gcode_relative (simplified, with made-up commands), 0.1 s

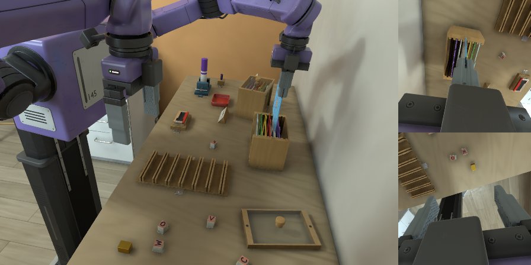R 361 -224 340, 0 0 -100, 0 -100 0, 94. L 590 170 278, -1 -1 -100, -99 -15 1, 2. Base. Camera 597 -599 593, -26 80 -53, 94 33 4

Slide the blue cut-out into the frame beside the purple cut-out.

T2 G91 G1 X4.8 Y3.7 Z-4.9 A0.0 B0.0 C0.0 S0.0
